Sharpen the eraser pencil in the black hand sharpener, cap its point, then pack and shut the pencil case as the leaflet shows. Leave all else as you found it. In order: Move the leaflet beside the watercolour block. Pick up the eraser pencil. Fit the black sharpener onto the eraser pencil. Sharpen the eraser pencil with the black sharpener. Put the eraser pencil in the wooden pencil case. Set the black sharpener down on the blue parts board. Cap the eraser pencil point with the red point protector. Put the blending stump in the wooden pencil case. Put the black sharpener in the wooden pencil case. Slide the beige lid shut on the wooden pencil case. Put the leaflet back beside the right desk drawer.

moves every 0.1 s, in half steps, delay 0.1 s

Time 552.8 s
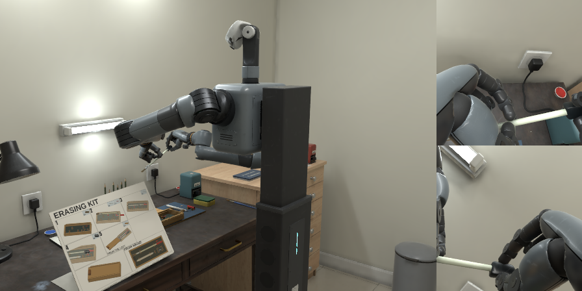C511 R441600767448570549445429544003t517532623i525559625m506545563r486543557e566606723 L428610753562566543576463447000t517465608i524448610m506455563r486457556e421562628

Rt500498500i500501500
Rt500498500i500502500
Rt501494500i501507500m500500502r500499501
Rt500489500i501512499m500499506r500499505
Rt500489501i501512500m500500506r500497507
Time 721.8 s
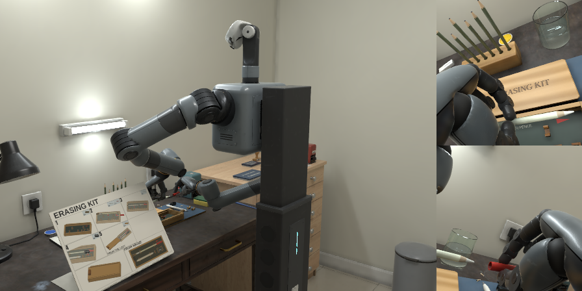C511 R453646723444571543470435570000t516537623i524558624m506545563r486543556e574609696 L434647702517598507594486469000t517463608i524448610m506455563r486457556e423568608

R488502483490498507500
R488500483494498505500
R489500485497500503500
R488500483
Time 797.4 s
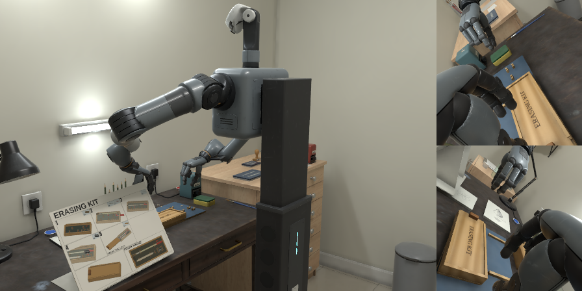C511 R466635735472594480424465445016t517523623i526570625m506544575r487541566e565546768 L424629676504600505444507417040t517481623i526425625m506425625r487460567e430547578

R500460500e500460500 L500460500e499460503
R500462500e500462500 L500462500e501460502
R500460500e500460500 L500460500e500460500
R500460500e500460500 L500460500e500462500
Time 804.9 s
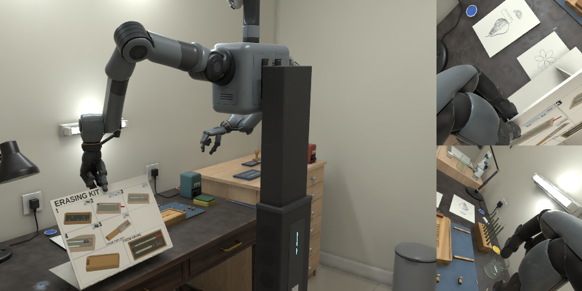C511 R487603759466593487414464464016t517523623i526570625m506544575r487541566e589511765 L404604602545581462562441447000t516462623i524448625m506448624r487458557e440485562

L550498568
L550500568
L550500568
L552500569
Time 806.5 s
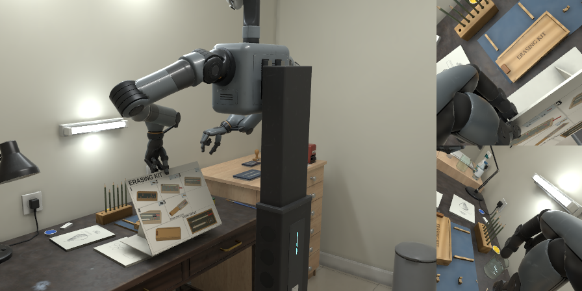C511 R487603759467593487414464464016t517523623i526570625m506544575r487541566e589511765 L450604659545581462562441448000t517462623i524449625m506448624r486458557e433528575

L556502562
L554502563499498498500e500548568
L550502559
L532508538
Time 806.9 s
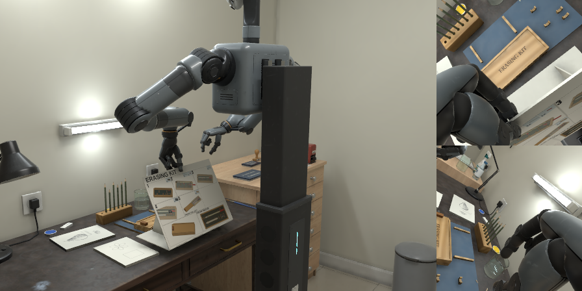C511 R487603759466593487414464464016t517523623i526570625m506544575r487541566e589511765 L462604673546581463562441449000t517462623i524448625m506448624r486458557e433541589

L515512515
L503508503
hold
hold
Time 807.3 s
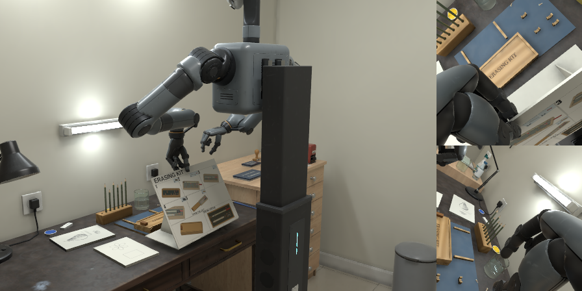C511 R487603759466593487414464464016t517523623i526570625m506544575r487541566e589511765 L467606678546580463562441449000t517462623i524448625m506448624r486458557e434546595

L500498500500500500500
L500502500
L500514500
L500522500
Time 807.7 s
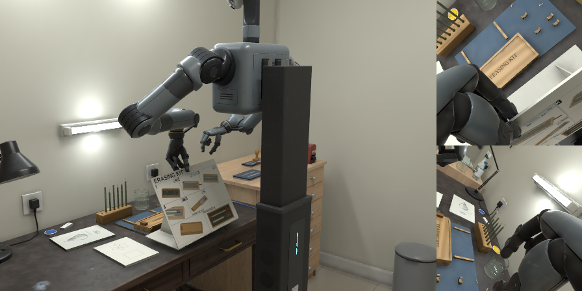C511 R487603759466593487414464464016t517523623i526570625m506544575r487541566e589511765 L466607678546581463562441449000t517462623i524448625m506448624r486458557e434546595

L502516499
hold
hold
hold
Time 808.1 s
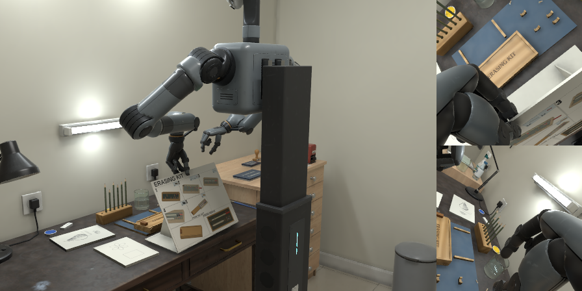C511 R487603759466593487414464464016t517523623i526570625m506544575r487541566e589511765 L467610678546581463562441449000t517462623i524448625m506448624r486458557e435547595

L500500500
L499506498
L499508498
L500508500
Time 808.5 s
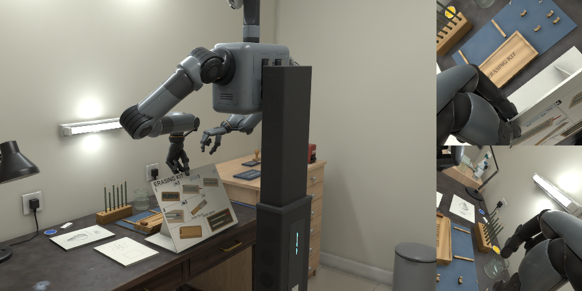C511 R487603759466593487414464464016t517523623i526570625m506544575r487541566e589511765 L467611678546581463562441449000t517462623i524448625m506448624r486458557e435547595

L500510500
L500510500
L500508500
L500508500i498523488m500513492
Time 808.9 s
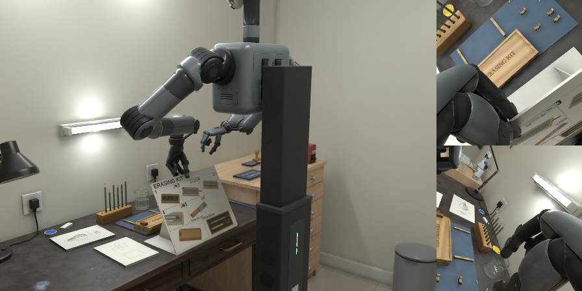C511 R487603759466593487414464464016t517523623i526570625m506544575r487541566e589511765 L466613678546581463562441449000t517462623i524448625m506448624r486458557e435547595

L500510500
L502510499
L502498499
Lt507464480m500512494
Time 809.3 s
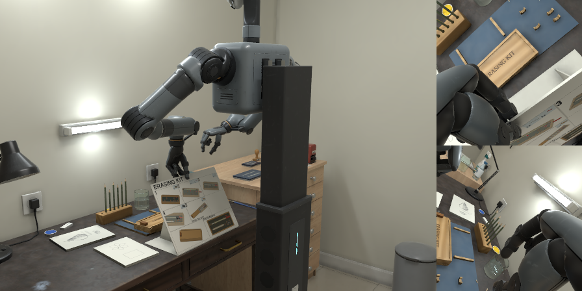C511 R487603759466593487414464464016t517523623i526570625m506544575r487541566e589511765 L466614678546581463562441449000t517462623i524449625m506449623r486458557e436548596

hold
hold
hold
hold
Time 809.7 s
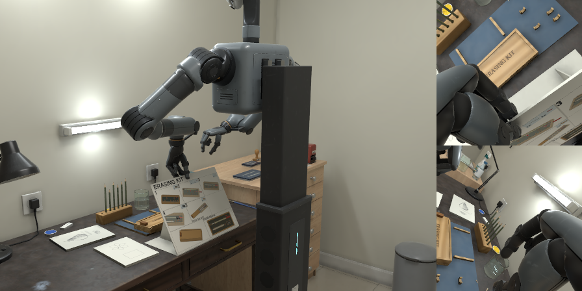C511 R487603759466593487414464464016t517523623i526570625m506544575r487541566e589511765 L466614678546580463562441449000t517462623i524449625m506449624r486458557e436548595

hold
L500502500500500500500t505472487i499517492m500510495
Lt502490497i500506498m500503499
Lt500501500i500499500m500499500
Li500499500m500499500
Lt500501500i500498500m500498500
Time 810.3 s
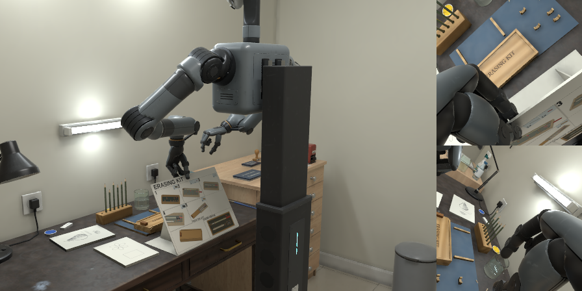C511 R487603759466593487414464464016t517523623i526570625m506544575r487541566e589511765 L466614678546581463563441449000t517464623i524448625m506448624r486458557e436548596

Lt500501500i500498500m500497500
Lt500504500i501490501m500493500r500501502
Lt500511499i501487499m500488500r500501505
Lt500512500i501485500m500486501r500502506
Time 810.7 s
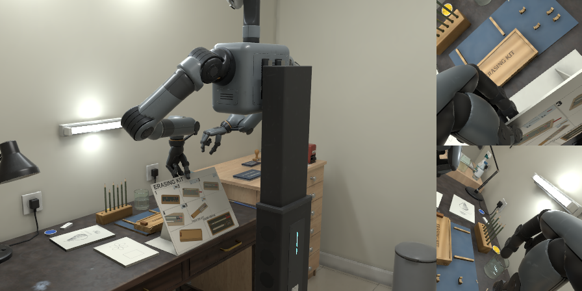C511 R487603759466593487414464464016t517523623i526570625m506544575r487541566e589511765 L467614678546581463562441449006t517466623i524444625m506444624r487458557e436548596

Lt500507500i501491499r500501506
Lr500501505
Li500499500
Lr500500502
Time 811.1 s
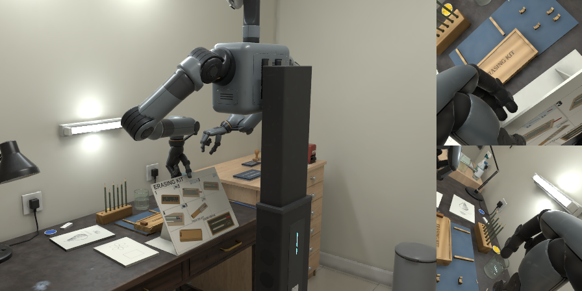C511 R487603759466593487414464464016t517523623i526570625m506544575r487541566e589511765 L466614678546581463562441449030t517477623i526430624m506430625r487460565e436548596

hold
hold
L494488505
L485474511
L479462516
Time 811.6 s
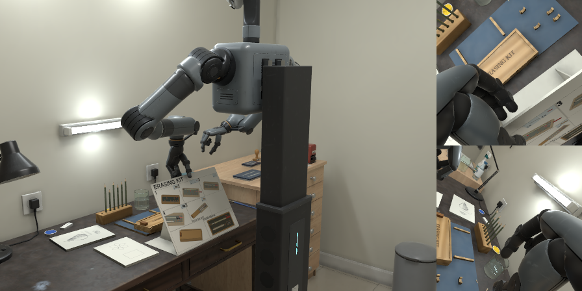C511 R487603759466593487414464464016t517523623i526570625m506544575r487541566e589511765 L466613679546581463562441449030t517477623i526430625m506430625r487460567e435548596

L473458519t500503500i500497500m500497500
L461460511501500502500t500509500i501492500m500491500
L450464496503500503500t500509500i501491500m500491500
L437470478505502506500
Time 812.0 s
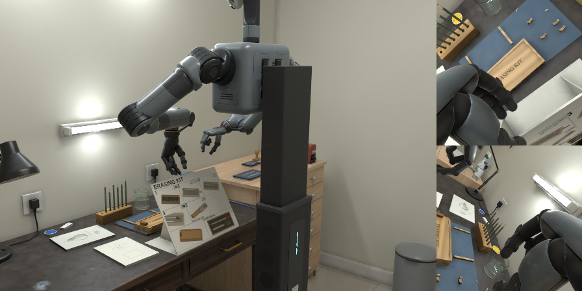C511 R487603759466593487414464464016t517523623i526570625m506544575r487541566e589511765 L460605682545581463563441449037t517480623i526426625m506426625r487460567e432545597

L427478465508502508500
L422480458508502508500
L420480457508502508500
L420480459509502509500
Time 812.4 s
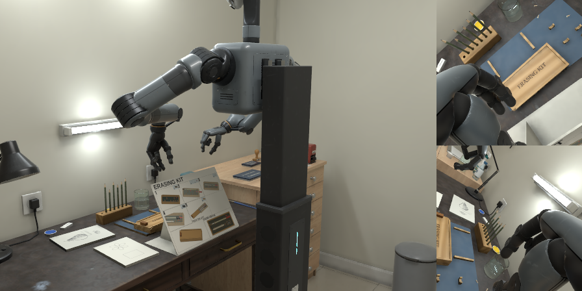C511 R487603759466593487414464464016t517523623i526570625m506544575r487541566e589511765 L444599675541585467565447445049t516486623i527420625m506420625r487460567e430535587

L421480461509502509500
L421480461508502508500e501436453
L422480458508500508500
L420480459509500509500
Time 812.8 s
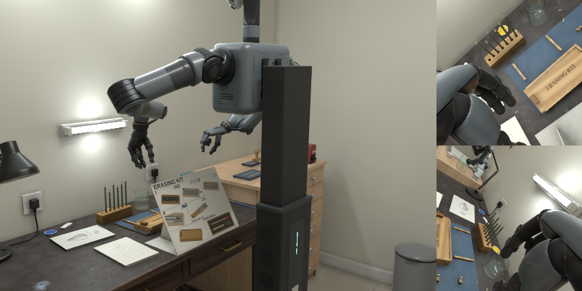C511 R487603759466593487414464464016t517523623i526570625m506544575r487541566e589511765 L427595667535589472567455441049t516486623i527420625m506420625r487460567e430523576

L423480460508502508500
L437484467505502506500
L457488478504500505500
L477494488503500503500
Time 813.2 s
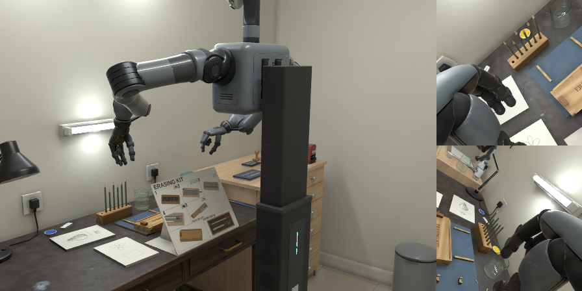C511 R487603759466593487414464464016t517523623i526570625m506544575r487541566e589511765 L410591659529593477569463438049t516486623i527420625m506420625r487460567e432511569

L492498497501500502500
hold
hold
hold
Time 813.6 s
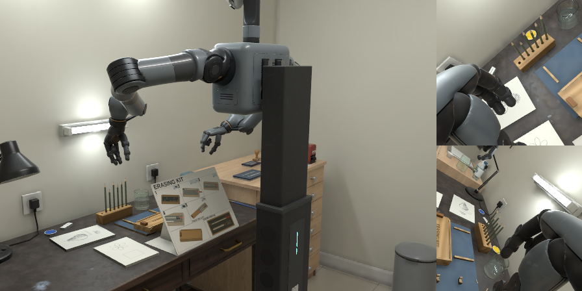C511 R487603759466593487414464464016t517523623i526570625m506544575r487541566e589511765 L407590657528593478569464437049t516486623i527420625m506420625r487460567e432509568

hold
hold
hold
hold
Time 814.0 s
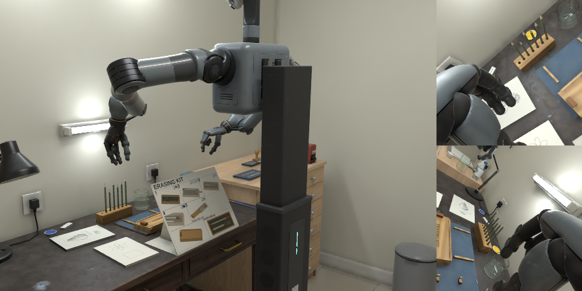C511 R487603759466593487414464464016t517523623i526570625m506544575r487541566e589511765 L407590657528593478569464437049t516486623i527420625m506420625r487460567e432509568

hold
hold
hold
hold
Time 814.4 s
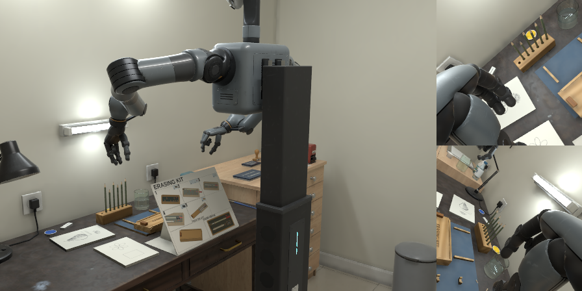C511 R487603759466593487414464464016t517523623i526570625m506544575r487541566e589511765 L407590657528593478569464437049t516486623i527420625m506420625r487460567e432509568

done
